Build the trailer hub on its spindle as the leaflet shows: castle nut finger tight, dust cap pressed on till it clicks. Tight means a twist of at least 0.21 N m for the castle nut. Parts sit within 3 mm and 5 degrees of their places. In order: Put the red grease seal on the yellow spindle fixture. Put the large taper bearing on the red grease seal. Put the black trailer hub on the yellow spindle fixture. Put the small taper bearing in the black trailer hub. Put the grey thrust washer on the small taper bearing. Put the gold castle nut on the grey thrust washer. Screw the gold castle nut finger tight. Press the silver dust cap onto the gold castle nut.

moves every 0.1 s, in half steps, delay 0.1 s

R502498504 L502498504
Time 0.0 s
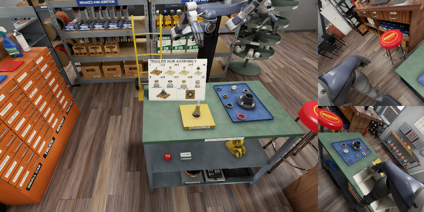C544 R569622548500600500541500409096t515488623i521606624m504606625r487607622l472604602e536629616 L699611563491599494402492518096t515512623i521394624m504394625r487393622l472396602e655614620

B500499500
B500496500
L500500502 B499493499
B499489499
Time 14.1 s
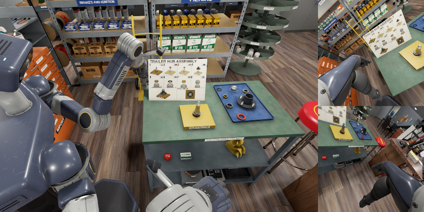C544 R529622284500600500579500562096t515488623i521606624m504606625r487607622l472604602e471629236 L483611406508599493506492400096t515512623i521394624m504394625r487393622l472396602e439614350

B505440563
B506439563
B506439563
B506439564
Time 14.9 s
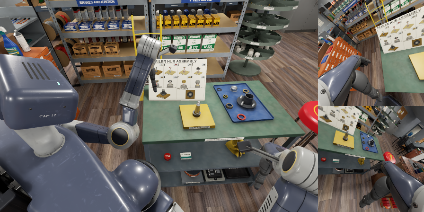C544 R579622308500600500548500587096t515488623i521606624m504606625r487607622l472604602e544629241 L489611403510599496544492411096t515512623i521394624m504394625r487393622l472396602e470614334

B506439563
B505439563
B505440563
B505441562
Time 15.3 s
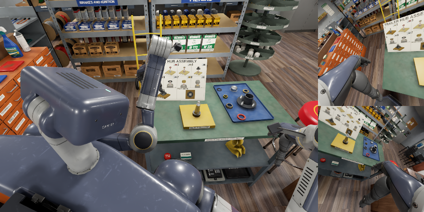C544 R599622327500600500530500595096t515488623i521606624m504606625r487607622l472604602e579629255 L492611402510599498561492421096t515512623i521394624m504394625r487393622l472396602e487614331

B505441560
B505442559
B505444559
B505445558
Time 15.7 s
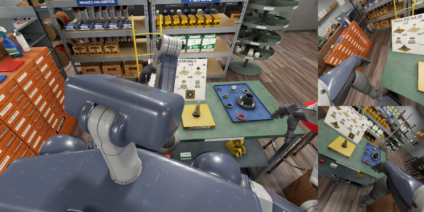C544 R615622348500600500512500599096t515488623i521606624m504606625r487607622l472604602e609629273 L496611402510599501575492434096t515512623i521394624m504394625r487393622l472396602e504614331

B505445556
B504447555
B504449554
B504450552
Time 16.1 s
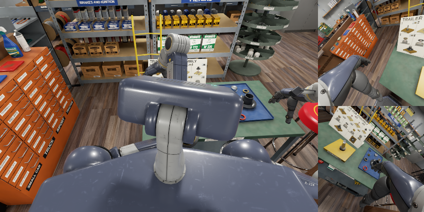C544 R625622371500600500494500600096t515488623i521606624m504606625r487607622l472604602e633629296 L499611402510599502585492448096t515512623i521394624m504394625r487393622l472396602e520614334

B504451550
B504453548
B503455546
B503458544
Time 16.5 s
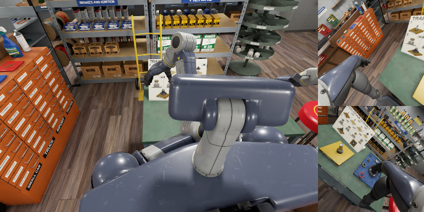C544 R632622392500600500478500598096t515488623i521606624m504606625r487607622l472604602e650629319 L502611403510599504592492462096t515512623i521394624m504394625r487393622l472396602e533614339

B503460542
B503461540
B502463538
B502466536
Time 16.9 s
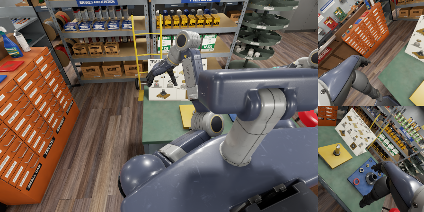C544 R634622410500600500465500594096t515488623i521606624m504606625r487607622l472604602e662629341 L503611404509599505597492475096t515512623i521394624m504394625r487393622l472396602e543614345

B502468534
B502470531
B502472528
B501475526
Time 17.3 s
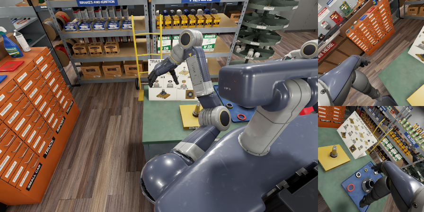C544 R634622425500600500456500590096t515488623i521606624m504606625r487607622l472604602e670629359 L505611405508599506599493485096t515512623i521394624m504394625r487393622l472396602e551614350

B501478523
R499498496 B501480520
B501482518
B501485516
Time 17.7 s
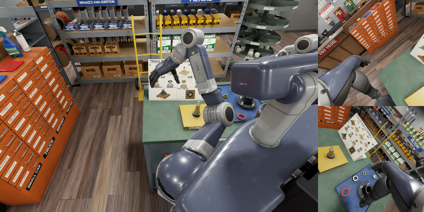C544 R633622436500600500449500586096t515488623i521606624m504606625r487607622l472604602e674629372 L506611406508599507599492493096t515512623i521394624m504394625r487393622l472396602e556614355

B501488513
B500491509
B500494507
B500496504
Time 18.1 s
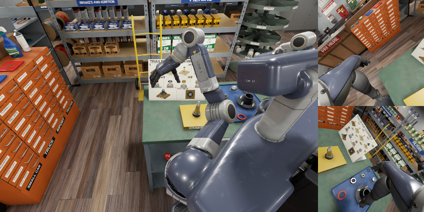C544 R633622442500600499446500584096t515488623i521606624m504606625r487607622l472604602e676629380 L507611407508599507600492497096t515512623i521394624m504394625r487393622l472396602e559614358

hold
hold
hold
hold
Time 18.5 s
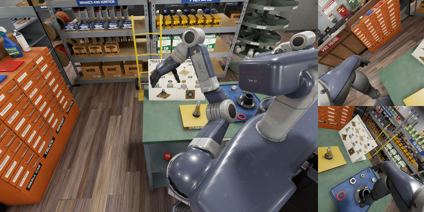C544 R632622442500600500445500584096t515488623i521606624m504606625r487607622l472604602e676629381 L507611407508599507600492497096t515512623i521394624m504394625r487393622l472396602e559614358

E490504
E465514
E433526
E408536
E400539
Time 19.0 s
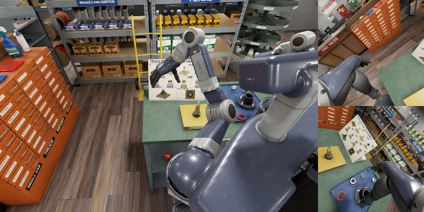C544 R632622442500600500445500584096t515488623i521606624m504606625r487607622l472604602e676629381 L507611407508599507600492497096t515512623i521394624m504394625r487393622l472396602e559614358

E413534
E443523
hold
hold
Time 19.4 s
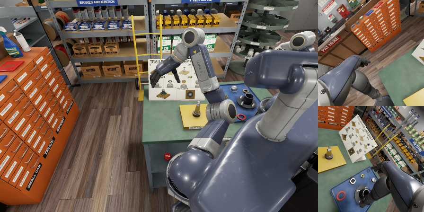C544 R632622442500600500445500584096t515488623i521606624m504606625r487607622l472604602e676629381 L507611407508599507600492497096t515512623i521394624m504394625r487393622l472396602e559614358

hold
hold
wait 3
Rr500499500
Ri501500500m501500500r500482501l500495503
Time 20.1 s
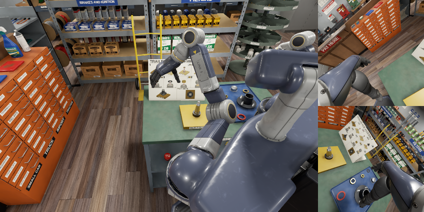C544 R632622442500600500445500584096t515488623i521606624m504606625r487607622l472604602e676629381 L507611407508599507600492497096t515512623i521394624m504394625r487393622l472396602e559614358

Ri502500500r501452490l503467506
Ri502500500m502500500r502438461l507440489
Rr502458450l507444460
Rr501484463l502472455
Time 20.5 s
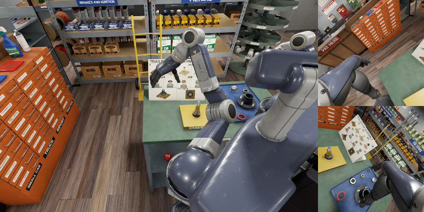C544 R632622442500600500445500584096t515488623i523605624m506606625r489542586l478543590e676629381 L507611407508599507600492497096t515512623i521394624m504394625r487393622l472396602e559614358

Rr501498482l500497472
hold
Rt500503501i500494501m500497500r500500495l501500496
R499504496501504502500t500511501i500485501m500488500
